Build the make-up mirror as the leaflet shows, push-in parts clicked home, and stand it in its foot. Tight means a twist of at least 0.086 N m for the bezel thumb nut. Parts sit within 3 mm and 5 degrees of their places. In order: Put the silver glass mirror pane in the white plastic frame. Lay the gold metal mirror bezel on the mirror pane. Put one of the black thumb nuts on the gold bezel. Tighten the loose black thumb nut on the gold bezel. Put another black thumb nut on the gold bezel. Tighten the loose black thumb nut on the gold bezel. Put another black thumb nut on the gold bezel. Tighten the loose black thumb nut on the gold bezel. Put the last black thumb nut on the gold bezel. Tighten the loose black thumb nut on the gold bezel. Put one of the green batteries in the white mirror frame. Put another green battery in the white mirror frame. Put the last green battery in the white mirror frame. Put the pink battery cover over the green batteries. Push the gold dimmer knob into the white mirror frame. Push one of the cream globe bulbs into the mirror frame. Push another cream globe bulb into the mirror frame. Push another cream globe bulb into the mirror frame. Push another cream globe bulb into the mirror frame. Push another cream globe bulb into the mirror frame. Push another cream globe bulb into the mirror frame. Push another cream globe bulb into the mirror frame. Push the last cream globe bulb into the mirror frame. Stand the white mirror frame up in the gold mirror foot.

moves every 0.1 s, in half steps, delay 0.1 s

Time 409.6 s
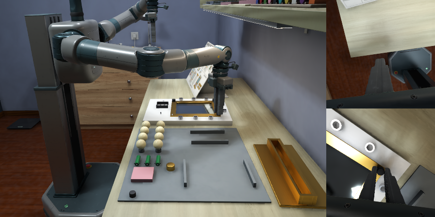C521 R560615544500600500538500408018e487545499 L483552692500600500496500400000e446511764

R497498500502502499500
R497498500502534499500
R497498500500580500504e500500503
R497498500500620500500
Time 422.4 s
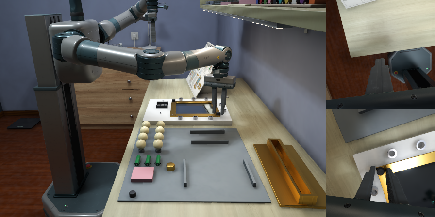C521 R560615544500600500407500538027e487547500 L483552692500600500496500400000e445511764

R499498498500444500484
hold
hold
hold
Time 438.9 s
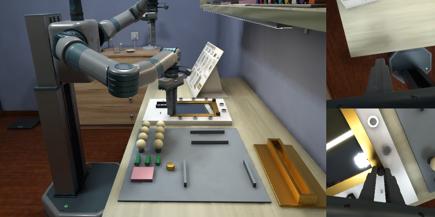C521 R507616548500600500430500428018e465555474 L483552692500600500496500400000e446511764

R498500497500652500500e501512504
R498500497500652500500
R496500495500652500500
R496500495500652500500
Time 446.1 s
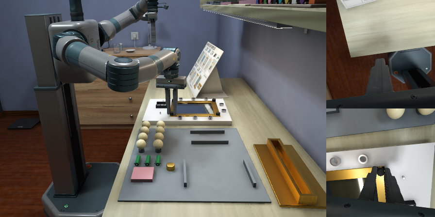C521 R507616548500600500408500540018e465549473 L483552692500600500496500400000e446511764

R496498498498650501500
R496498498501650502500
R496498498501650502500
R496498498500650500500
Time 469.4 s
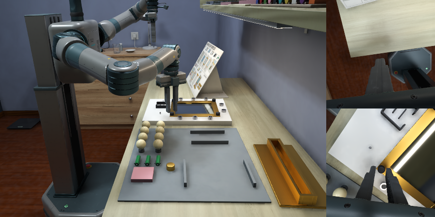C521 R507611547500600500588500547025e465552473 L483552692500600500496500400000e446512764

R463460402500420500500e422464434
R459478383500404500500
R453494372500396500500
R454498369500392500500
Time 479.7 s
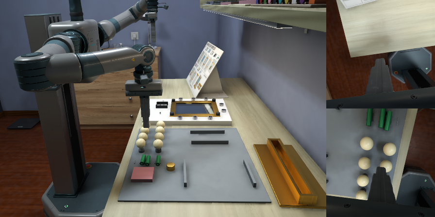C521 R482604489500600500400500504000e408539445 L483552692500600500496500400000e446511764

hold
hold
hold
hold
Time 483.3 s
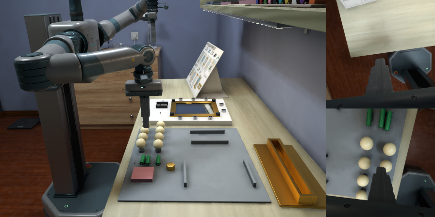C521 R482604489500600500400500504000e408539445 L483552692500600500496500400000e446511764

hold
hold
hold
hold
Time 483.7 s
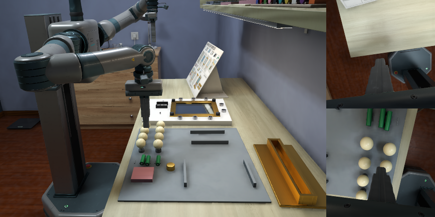C521 R482604489500600500400500504000e408539445 L483552692500600500496500400000e446511764

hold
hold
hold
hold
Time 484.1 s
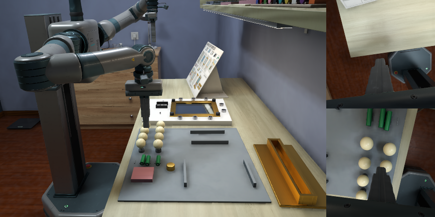C521 R482604489500600500400500504000e408539445 L483552692500600500496500400000e446511764

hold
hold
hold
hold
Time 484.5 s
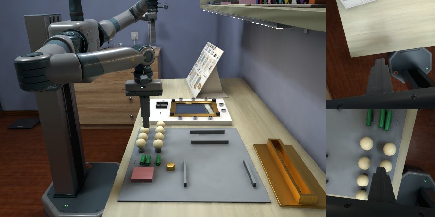C521 R482604489500600500400500504000e408539445 L483552692500600500496500400000e446511764

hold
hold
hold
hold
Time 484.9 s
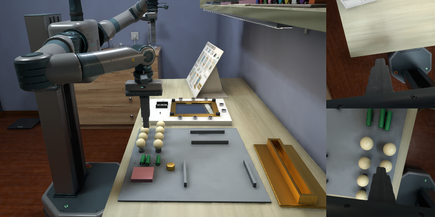C521 R482604489500600500400500504000e408539445 L483552692500600500496500400000e446511764

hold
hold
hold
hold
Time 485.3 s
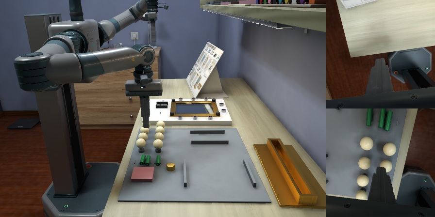C521 R482604489500600500400500504000e408539445 L483552692500600500496500400000e446511764

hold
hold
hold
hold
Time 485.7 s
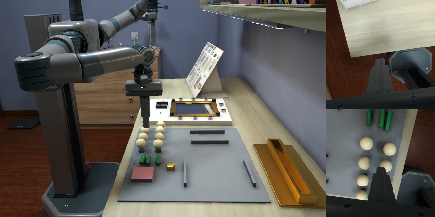C521 R482604489500600500400500504000e408539445 L483552692500600500496500400000e446511764

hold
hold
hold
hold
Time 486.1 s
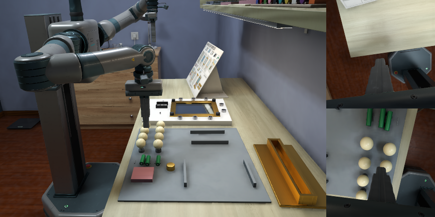C521 R482604489500600500400500504000e408539445 L483552692500600500496500400000e446511764

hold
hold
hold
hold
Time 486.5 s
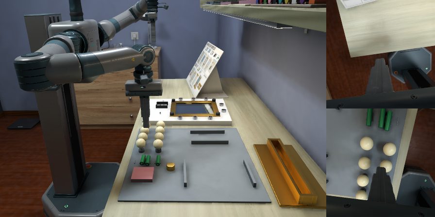C521 R482604489500600500400500504000e408539445 L483552692500600500496500400000e446511764

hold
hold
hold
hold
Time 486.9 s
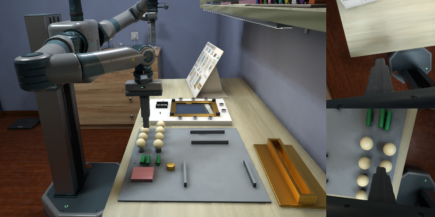C521 R482604489500600500400500504000e408539445 L483552692500600500496500400000e446511764

hold
R498498487500480500540
R495498471500456500540
R493498448500426500540
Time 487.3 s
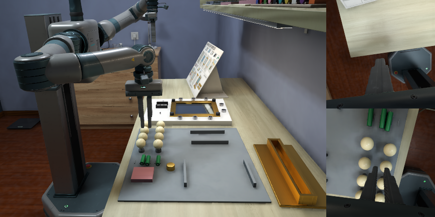C521 R482604488500600500400500499031e408539445 L483552692500600500496500400000e446511764

R490498434500404500518
R490498424499392498500
R490498420499386498500
R491498419499384498500
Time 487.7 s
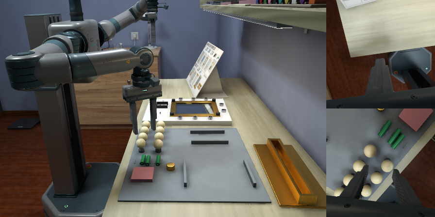C521 R481604477500600500414500449058e403538444 L483552692500600500496500400000e446511764

R490498420500382500500
R492500426500384500500
R491502432499390498500
R493518445499414498500
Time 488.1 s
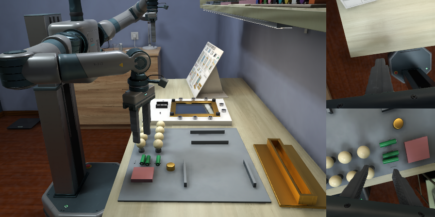C521 R480605464500600501463501407058e397537444 L483552692500600500496500400000e446511764

R493534458497442500500
R495546474498470501500
R498548487
R498536497
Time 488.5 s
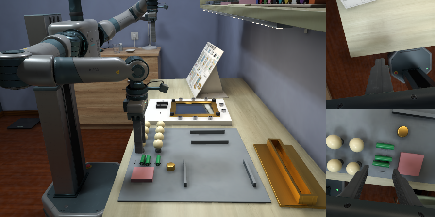C521 R479610457499600500495500400058e395536444 L483552692500600500496500400000e446511764

R498518501
R498504501499500498500
hold
R498498501
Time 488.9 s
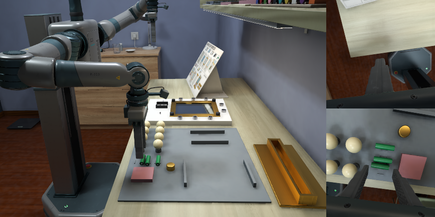C521 R479614457500600500496500400058e395537444 L483552692500600500496500400000e446511764

hold
hold
hold
hold
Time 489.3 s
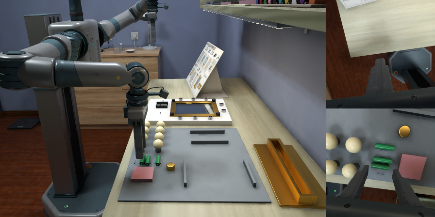C521 R479614457500600500496500400058e395537444 L483552692500600500496500400000e446511764

hold
hold
hold
hold
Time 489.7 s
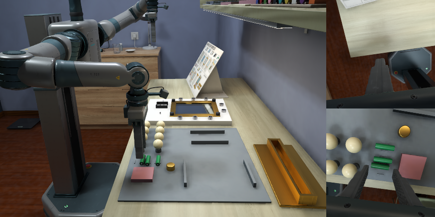C521 R479614457500600500496500400058e395537444 L483552692500600500496500400000e446511764

hold
hold
hold
hold
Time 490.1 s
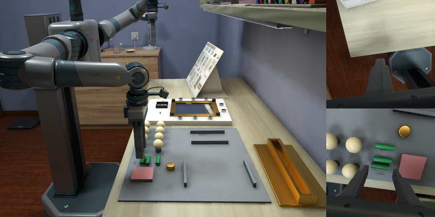C521 R479614457500600500496500400058e395537444 L483552692500600500496500400000e446511764

hold
hold
hold
hold
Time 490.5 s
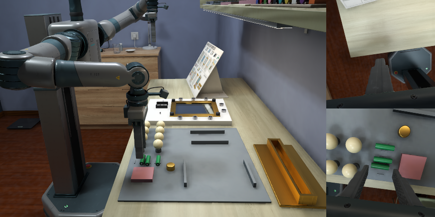C521 R479614457500600500496500400058e395537444 L483552692500600500496500400000e446511764

hold
hold
hold
hold
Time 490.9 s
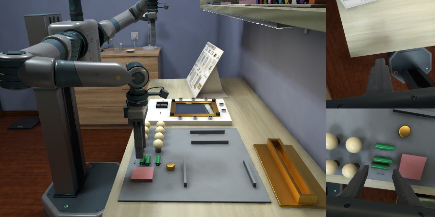C521 R479614457500600500496500400058e395537444 L483552692500600500496500400000e446511764

hold
hold
hold
hold
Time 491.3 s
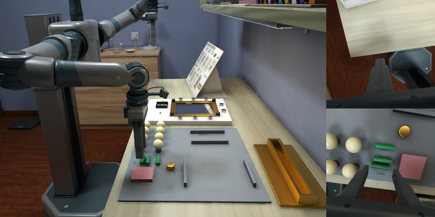C521 R479614457500600500496500400058e395537444 L483552692500600500496500400000e446511764

hold
R497508502500504500497
R496520505500506500500
R496530505
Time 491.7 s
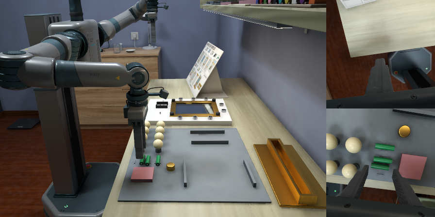C521 R479615457500600500495500400055e395537444 L483552692500600500496500400000e446511764

R498532504
R498530501
R498526501
R498518501
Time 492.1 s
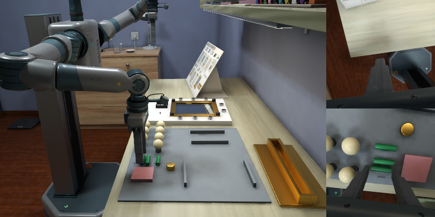C521 R479620457500600500493500400055e396538444 L483552692500600500496500400000e446511764

hold
hold
hold
R498498501500500500486
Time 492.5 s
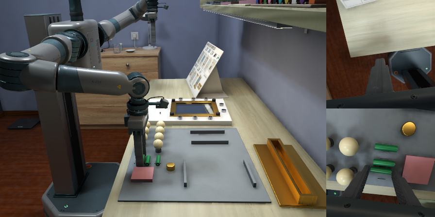C521 R479622457500600500493500400055e396538444 L483552692500600500496500400000e446511764

hold
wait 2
R500498500502500499493
hold
hold
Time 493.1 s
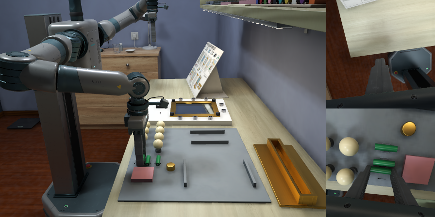C521 R479622457500600500493500400048e396538444 L483552692500600500496500400000e446511764

hold
R493490500
R488484497
R479484496497496500500
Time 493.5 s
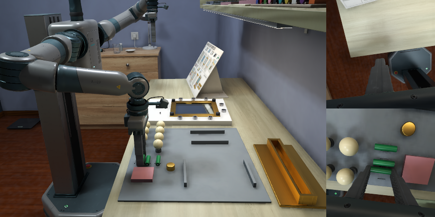C521 R479622457500600501493501400048e396538444 L483552692500600500496500400000e446511764

R474490495
R478502497500494500500
R486510498
R492510499
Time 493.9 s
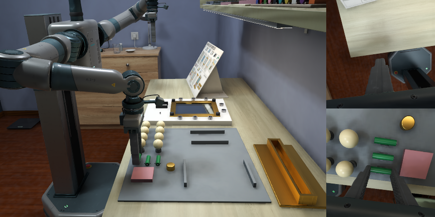C521 R475621456500600500496500400048e393536444 L482552692500600500496500400000e446511764

R496506501500500500510
R497500500499500498509
R498498501
hold
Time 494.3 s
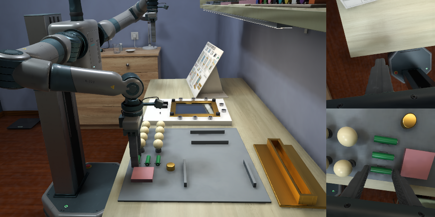C521 R475622456500600500496500400057e392536444 L483552692500600500496500400000e446511764

hold
hold
R498476501
R498452501
R498430501
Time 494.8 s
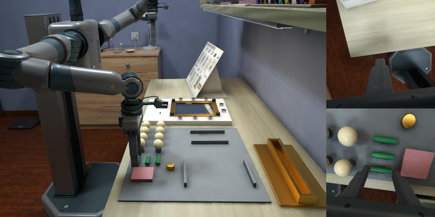C521 R475620456501600500496500400057e392536444 L483552692500600500496500400000e446511764

R497426502498498501500
R500442503501486502500
R500464503501476502500
R498484501500472500500
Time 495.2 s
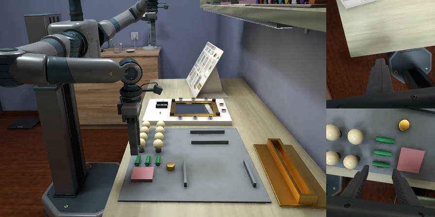C521 R475610456500600500500500400057e390535444 L483552692500600500496500400000e446511764

R500494503498478501500
hold
R500498503500494500500
R498498501
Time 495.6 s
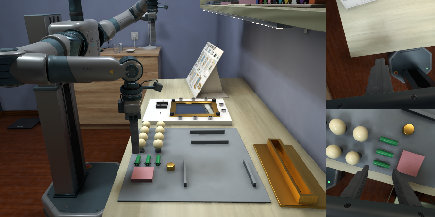C521 R475609456500600500511500401057e391535444 L483552692500600500496500400000e446511764

hold
hold
hold
R498500501500520500468
R498502501500542500500
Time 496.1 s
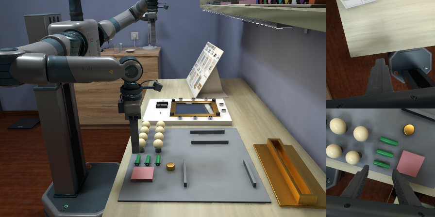C521 R475609456500600500512500401057e391535444 L483552692500600500496500400000e446511764

R498508501500574500500
R501510502500600500500
R501514502500616500500
R501514502499624498500
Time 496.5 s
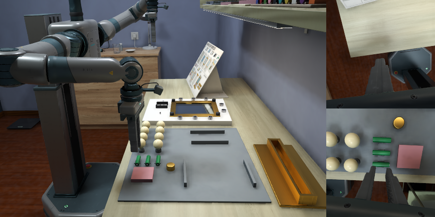C521 R475610456500600500478500402025e391535444 L483552692500600500496500400000e446511764

R500514500500628500500
R500514500500628500500
R500514500500626500500
R501514502500618500500
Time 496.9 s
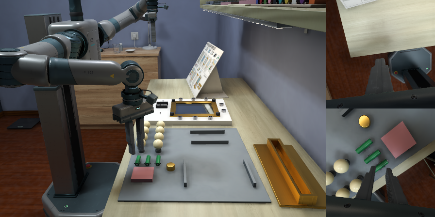C521 R475613456500600500420500440025e392535444 L483552692500600500496500400000e446511764

R500510500500598500500
R500506500500572500500
R498502501500544500500
hold
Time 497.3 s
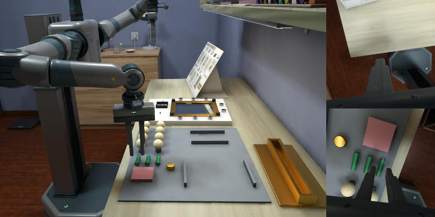C521 R476615456500600500400500495025e392535444 L483552692500600500496500400000e446511764

hold
hold
hold
R500510500497498500497
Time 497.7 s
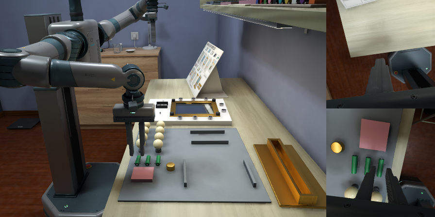C521 R476615456500600500400500504025e392535444 L483552692500600500496500400000e446511764

R499522498
R500532500
R500530500500500500500
R498520501
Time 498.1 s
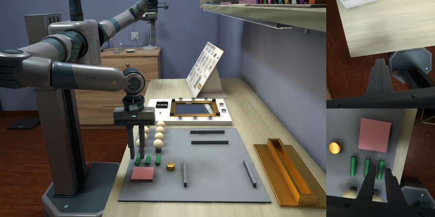C521 R476619456500600499400500504022e393536444 L483552692500600500496500400000e446511764

R498510501
hold
hold
R498498501500500500478
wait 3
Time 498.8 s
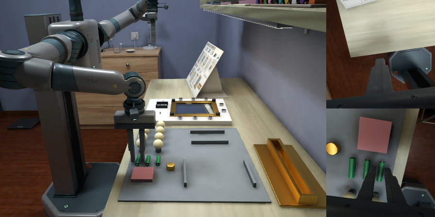C521 R476621456500600500400500504022e394536444 L483552692500600500496500400000e446511764

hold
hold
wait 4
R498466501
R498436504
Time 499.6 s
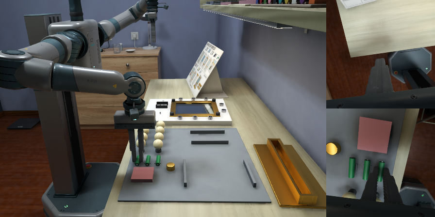C521 R476621456500600500400500504013e394536444 L483552692500600500496500400000e446511764

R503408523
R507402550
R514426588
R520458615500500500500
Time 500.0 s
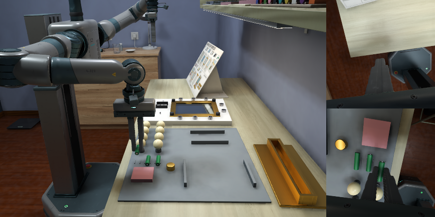C521 R476609459500600499400500504014e393535444 L482552692500600500496500400000e446511764

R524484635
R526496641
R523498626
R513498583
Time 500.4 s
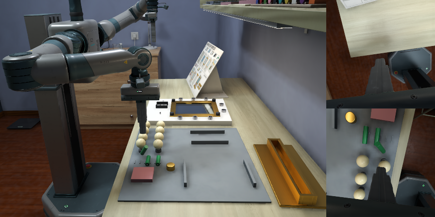C521 R480604479500600499400500504000e403539444 L483552692500600500496500400000e446511764

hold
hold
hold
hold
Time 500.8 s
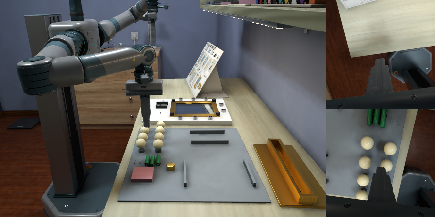C521 R482604489500600499400500504000e410542445 L483552692500600500496500400000e446511764

R499498498500504500540
R499498486500522500540
R499498468500544500540
R499498446500574500520
